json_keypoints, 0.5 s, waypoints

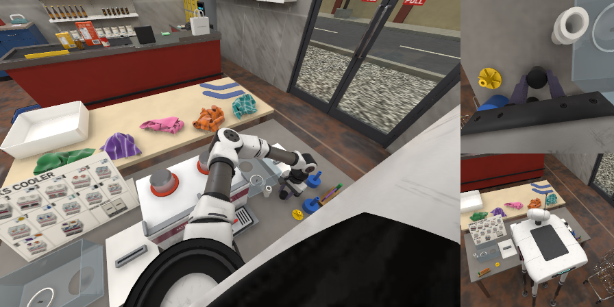R 415 -462 28, -1 20 -98, 100 7 1, 37. Base. Camera 238 -40 742, 58 -34 -74, -51 -86 0
{"arm": {"points": [415.7, -485.3, 146.1, 386.3, -463.6, 28.3, 443.1, -459.6, 28.7]}, "base": [0.0, 0.0, 0.000]}

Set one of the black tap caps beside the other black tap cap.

{"arm": {"points": [415.8, -485.1, 145.2, 377.3, -464.2, 27.3, 452.1, -458.9, 27.7]}}
